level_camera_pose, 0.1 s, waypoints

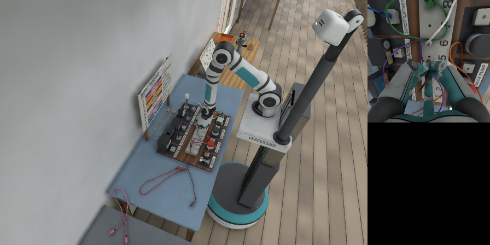R 175 1288 1081, -12 97 19, 24 22 -95, 1, tips 0 -8 144, 8 -2 145, 5 7 145, -5 7 145, -8 -3 145. Base. Camera 2196, 3 76 65, 100 -4 0
R544822520488597519524522405001t500500500i500500500m500500500r500500500l500500500 B500500500

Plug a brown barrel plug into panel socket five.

R544822520488597519524521405036t500526478i463512462m477469462r523469463l537512462 B501500500
